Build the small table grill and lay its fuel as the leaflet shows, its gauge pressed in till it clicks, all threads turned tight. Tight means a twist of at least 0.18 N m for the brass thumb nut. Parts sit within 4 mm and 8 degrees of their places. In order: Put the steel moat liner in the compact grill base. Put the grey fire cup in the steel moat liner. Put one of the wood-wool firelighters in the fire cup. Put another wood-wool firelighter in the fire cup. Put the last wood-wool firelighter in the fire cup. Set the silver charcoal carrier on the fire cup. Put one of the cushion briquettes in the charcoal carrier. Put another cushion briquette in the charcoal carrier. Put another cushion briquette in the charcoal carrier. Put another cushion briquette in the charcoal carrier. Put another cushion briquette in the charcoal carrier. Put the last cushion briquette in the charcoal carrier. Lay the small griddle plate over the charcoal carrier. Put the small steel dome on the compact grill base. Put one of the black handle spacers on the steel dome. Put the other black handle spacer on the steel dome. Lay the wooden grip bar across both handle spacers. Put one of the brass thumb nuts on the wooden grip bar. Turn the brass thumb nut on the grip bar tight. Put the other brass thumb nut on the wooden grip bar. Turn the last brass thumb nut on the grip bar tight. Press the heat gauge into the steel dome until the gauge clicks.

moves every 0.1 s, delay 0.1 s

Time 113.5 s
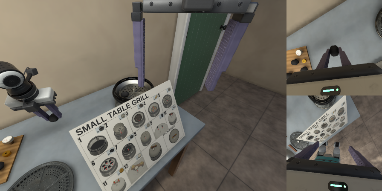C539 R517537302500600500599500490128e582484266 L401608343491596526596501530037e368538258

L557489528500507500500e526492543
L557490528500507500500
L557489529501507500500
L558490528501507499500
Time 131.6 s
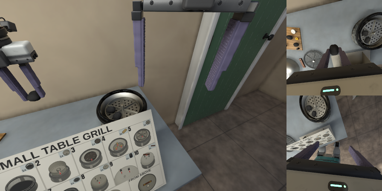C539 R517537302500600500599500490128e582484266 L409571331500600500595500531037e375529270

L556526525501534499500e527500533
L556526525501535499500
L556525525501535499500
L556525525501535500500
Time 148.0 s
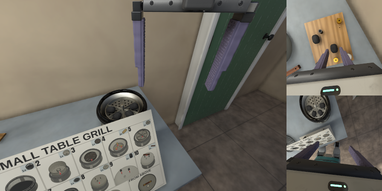C539 R517537302500600500599500490128e582484266 L305622314474596499497500600046e367544254

L497502501500498501500
L500500501500500501500
hold
L500501500500500500500
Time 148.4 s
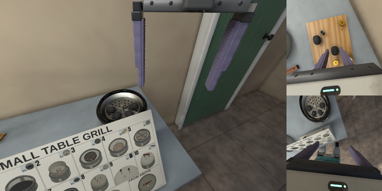C539 R517537302500600500599500490128e582484266 L302624313472596497490500600046e368546258

L500508501500499500500
L500515501500497500500
L500521500
L500522500
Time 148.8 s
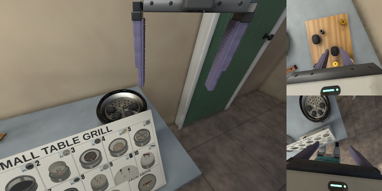C539 R517537302500600500599500490128e582484266 L302628313473596496487500599046e369547259

L500515500
L500507501
L500502500
hold
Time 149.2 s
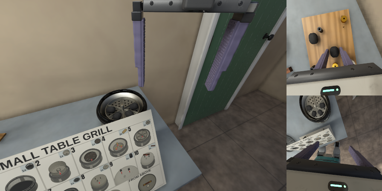C539 R517537302500600500599500490128e582484266 L302634313472596496487500599046e371551262

L500500500500500500486
hold
hold
hold
hold
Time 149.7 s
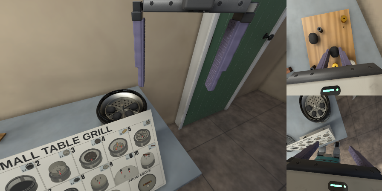C539 R517537302500600500599500490128e582484266 L302634313473596496487500599038e371551262

hold
L500500500500500500492
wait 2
L501490500
L504478501500501500500
L513469505500502500500
L526467510500504500500
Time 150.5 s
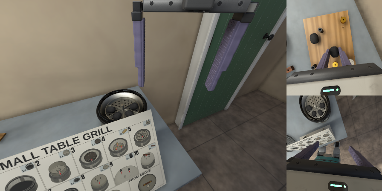C539 R517537302500600500599500490128e582484266 L303629313472596496488500599038e369548259

L540475516500507500500
L551485520500509499500
L557489522500510499500
L559490523500510499500
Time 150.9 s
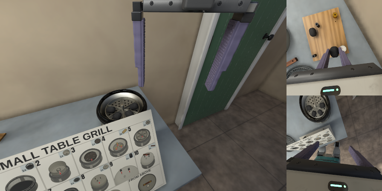C539 R517537302500600500599500490128e582484267 L319618320472596500497500600038e366543251

L560490524500510499500
L561490524499511499500
L561489523499511499500e505498516
L560489523500510499500e506498519
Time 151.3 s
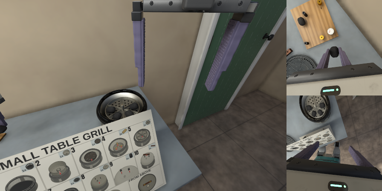C539 R517537302500600500599500490128e582484266 L345614330472596504513500599038e366543252

L560490523500510500500e508499522
L559490523500511500500
L559488524500511499500
L560489523499510499500
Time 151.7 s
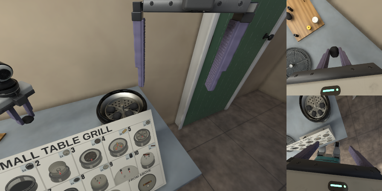C539 R517537302500600500599500490128e582484266 L371609340473596508529500596038e370542262

L560489523500510500500
L560489523500511500500
L559489524500511499500e526497534
L559489524500510499500e528495532
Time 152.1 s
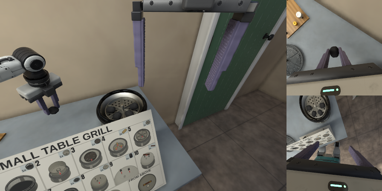C539 R517537302500600500599500490128e582484266 L397604350475596512543500590038e378543276

L560489523500510500500e533495533
L560490522500511500500e536495532
L560492523501511500500
L560495524501510499500
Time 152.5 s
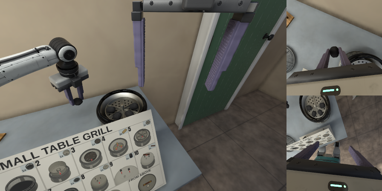C539 R517537302500600500599500490128e582484266 L423599360477596515557501582038e393541291

L559498523501510499500
L556501522501510500500
L550509520501509500500
L542517516500508500500
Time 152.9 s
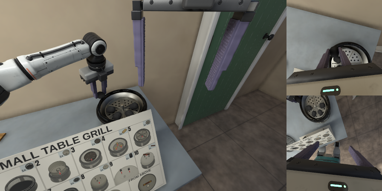C539 R517537302500600500599500490128e582484266 L449598370480596519569500573038e412540302

L528521511500506500500e525506506
L515519506
L506511503501501499500
hold
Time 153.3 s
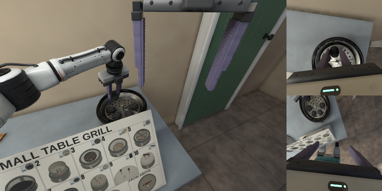C539 R517537302500600500599500490128e582484266 L461605375481596520574501567038e425543305

L500500500
hold
L500503500
L499515500
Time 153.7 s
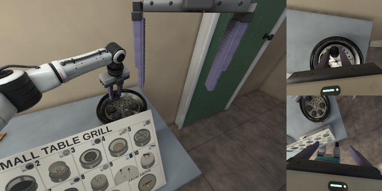C539 R517537302500600500599500490128e582484266 L462607375482596521575500566038e425544305

L499527499
L500522500
L501510500500500500510
L501502500500500500509
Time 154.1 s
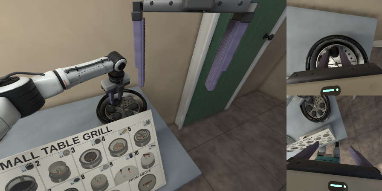C539 R517537302500600500599500490128e582484266 L462615375482596520575500567038e425548305

hold
hold
hold
hold
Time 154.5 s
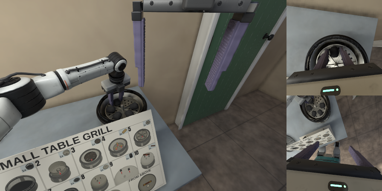C539 R517537302500600500599500490128e582484266 L462616375482596520575500566047e425548305

hold
hold
hold
L500489500
L498477499
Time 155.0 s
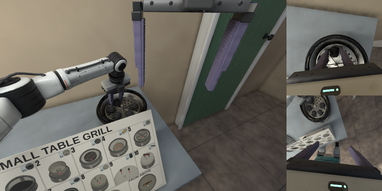C539 R517537302500600500599500490128e582484266 L462616375482596520575500566047e425548305

L490467495500498500500
L478464490500496500500e476480495
L464475483500494500500
L451490476500492500500
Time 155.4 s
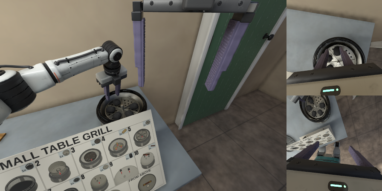C539 R517537302500600500599500490128e582484266 L458603373481596520573500568047e420542304

L443499473499491500500
L440501472499490500500
L440503471499490500500
L440505470499490500500e456500466
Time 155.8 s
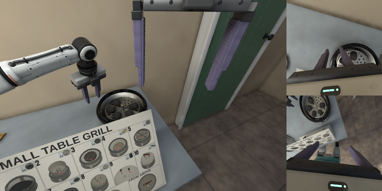C539 R517537302500600500599500490128e582484266 L435600362479596518563499577047e398542294

L440507471499490500500e461499465
L441509471499490501500e465501463
L441510471499490501500e468500461
L441509472500490500500
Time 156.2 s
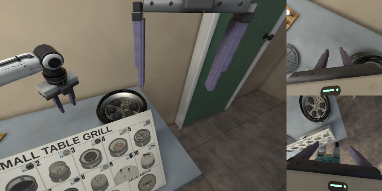C539 R517537302500600500599500490128e582484266 L408603349476596514551500586047e380543279

L441508471500490500500
L441508471499491500500
L441509472499491500500
L441509472500490500500
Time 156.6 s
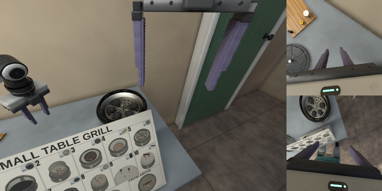C539 R517537302500600500599500490128e582484266 L383607337475596511538500592047e369542261

L440508471500490501500
L440509471500490501500
L441509471500490500500
L441508471500490500500
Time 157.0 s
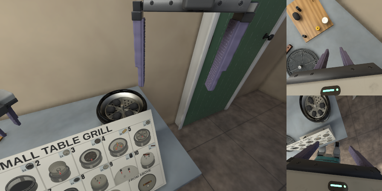C539 R517537302500600500599500490128e582484266 L357611324473596507524500597047e364541245

L441508471500490501500
L441509472500491501500
L442509472500491500500
L442509471500490500500
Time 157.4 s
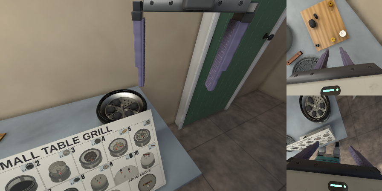C539 R517537302500600500599500490128e582484266 L331615311473596503510500600047e363539236

L441508471500490501500
L442508472500490501500
L446509474500491501500
L451509477500492501500
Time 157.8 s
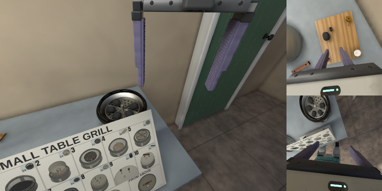C539 R517537302500600500599500490128e582484266 L305618299473596498495500600047e363539237

L463510483500494501500
L476511490500496501500
L488508495
hold
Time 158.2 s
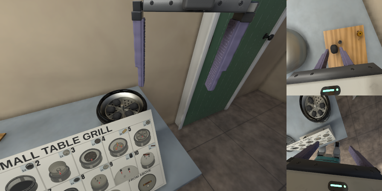C539 R517537302500600500599500490128e582484266 L289623291473596496485500599047e365544247

hold
hold
L499500500499499506500
L498501500498499511500
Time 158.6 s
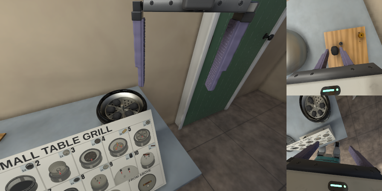C539 R517537302500600500599500490128e582484266 L288623290472596496485500599047e365544248

L499501500498499513500
L499503500498498513500
L500516500499499508500
L500529500
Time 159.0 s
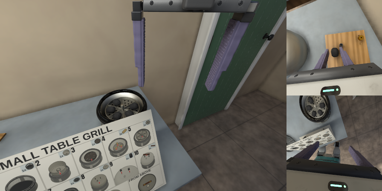C539 R517537302500600500599500490128e582484266 L287624290456589492483500598047e363541241

L500524500
L500510501
L500502500
hold
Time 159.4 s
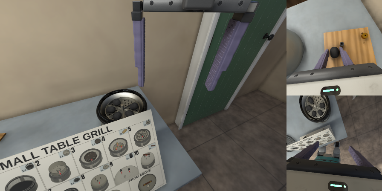C539 R517537302500600500599500490128e582484266 L287633290454588492483500598047e364544243

hold
L500500500500500500486
hold
hold
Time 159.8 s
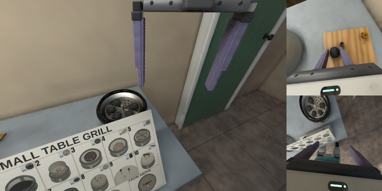C539 R517537302500600500599500490128e582484266 L287633290454588492483500598047e364544244

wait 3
L500500500500500500492
hold
hold
L501489501
L505479503500501500500
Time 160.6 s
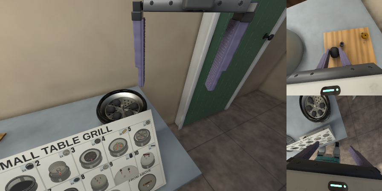C539 R517537302500600500599500490128e582484266 L287633290454588492483500598038e364544244

L518475508500505500500
L533477516500510500500
L545482523500515500500
L553487527499517500500
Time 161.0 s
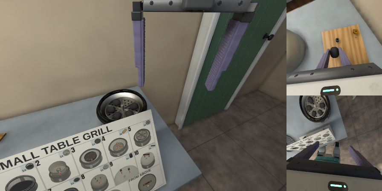C539 R517537302500600500599500490128e582484267 L297622295453588497493500600038e363539236

L557490528499518500500
L559490529500518499500
L559490529500518499500
L559490529500519499500
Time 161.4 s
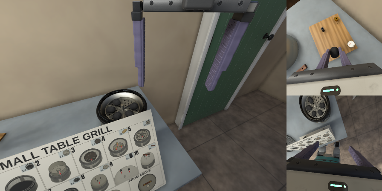C539 R517537302500600500599500490128e582484266 L322617308453588510520500598038e362536230

L559490529500519499500
L559490529500519499500
L559490529500518499500
L559489528500518500500
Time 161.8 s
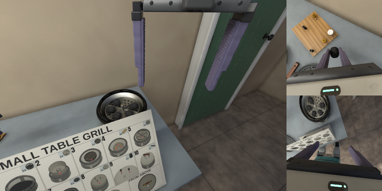C539 R517537302500600500599500490128e582484266 L348613320458588522547500588038e362536232

L559489528500519500500
L559489528500519500500
L559489528500518499500
L559489528500518499500
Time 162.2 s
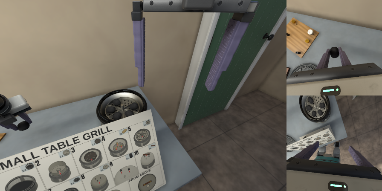C539 R517537302500600500599500490128e582484266 L373608332466588533570500572038e363540241

L560490528500518500500e509508536
L560490528500519500500e512505537
L559488528500519500500
L559490527500518499500
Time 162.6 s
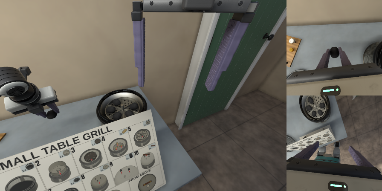C539 R517537302500600500599500490128e582484266 L399603344476588541587501550038e367544256

L560489527500518499500
L560489527500518500500
L560490527501519500500
L560493527501519500500e529501535
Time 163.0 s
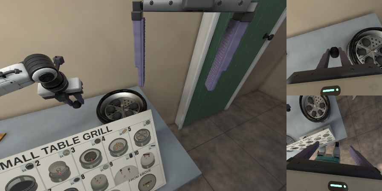C539 R517537302500600500599500490128e582484266 L426598356488589545597501524038e377547273

L561496527501519499500e532499534
L561499526500518499500e534500532
L559506525500518499500
L557511525501518500500
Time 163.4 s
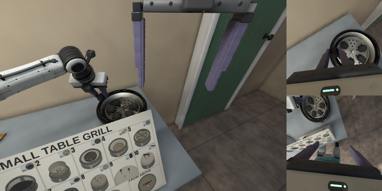C539 R517537302500600500599500490128e582484266 L452597368501589546600500497038e391547288

L554514523501517500500
L550515521501515499500
L537515516501511499500
L522513510501507500500
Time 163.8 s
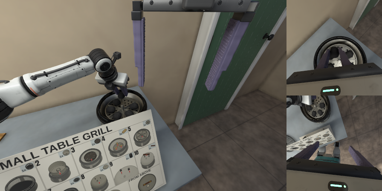C539 R517537302500600500599500490128e582484266 L475603377513589545596500473038e407550298

L509508505
L502503501500501499500
hold
L499500500500500500500
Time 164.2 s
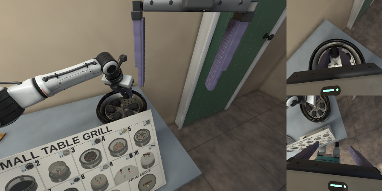C539 R517537302500600500599500490128e582484266 L479606379515588544595500468038e412552300

L500502500
L500515500e501503500
L500527500
L499522500
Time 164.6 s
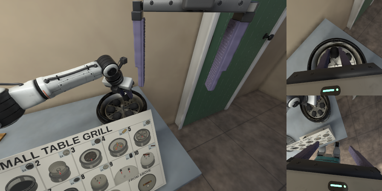C539 R517537302500600500599500490128e582484266 L479611379515588544595500468038e412553300

L499510500500500500510
L500502500500500500509
hold
hold
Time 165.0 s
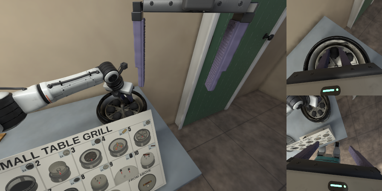C539 R517537302500600500599500490128e582484266 L479615379515588545595500468039e412556300

hold
hold
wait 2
L500490500
L498478498
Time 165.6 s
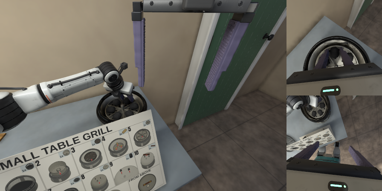C539 R517537302500600500599500490128e582484266 L479615379515588544595500468047e412556300

L490469492
L480467484499499501496
L467477474497498501500
L458490465496499501500e458491477
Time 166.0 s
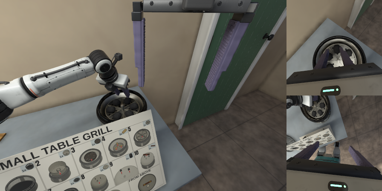C539 R517537302500600500599500490128e582484266 L473602374514589544595500469047e407551298

L451498460496499501500
L449499458496498501500
L449500458495498501500
L449502457495499501500
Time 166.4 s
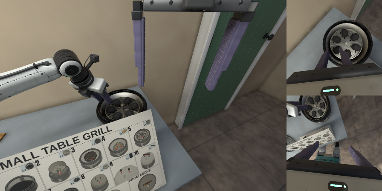C539 R517537302500600500599500490128e582484266 L452600357512591540596500472043e388548286

L449504458495499501500
L450507459495499501500
L450511459496498502500
L450515459496498502500
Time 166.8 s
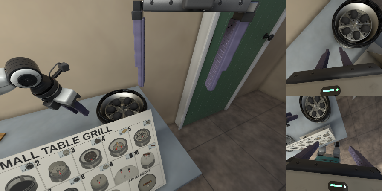C539 R517537302500600500599500490128e582484266 L430602339510593535596500473043e372546266

L451517459495498501500
L451518460495499501500
L453517461496499501500
L457515464497499501500
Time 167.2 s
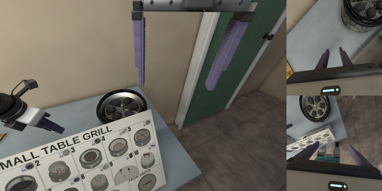C539 R517537302500600500599500490128e582484266 L408609322507595530597500475043e363540241

L468511473497499501500
L479507483e500496479
L489504492499499500500e501500491
hold
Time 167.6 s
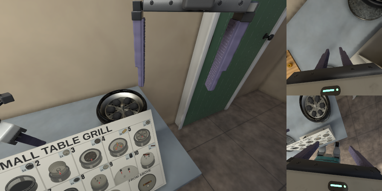C539 R517537302500600500599500490128e582484266 L396613311506596527597500477043e363535226

hold
hold
L500500500 B500500501
B500500509
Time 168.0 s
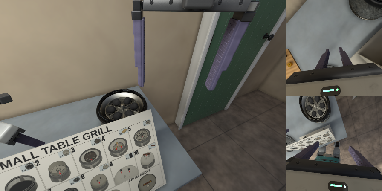C539 R517537302500600500599500490128e582484266 L396613311506596527597500477043e363534225

B500500523
R499500500 L499500499 B501500540
B501500554
L499500499 B501500563
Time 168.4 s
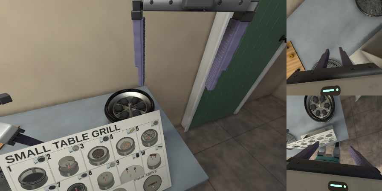C539 R517537302500600500599500490128e583484265 L395613311506596527597500477043e363534227

R499500500 B501500567
B502500567
B502500561
B501500551
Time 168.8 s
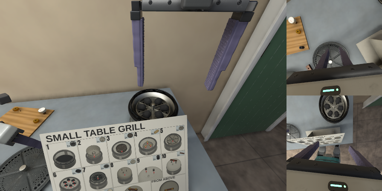C539 R517537302500600500599500490128e583484264 L395613311506596527597500477043e363534227

B500500537
B500500521
R501500500 L501500501
R502500500
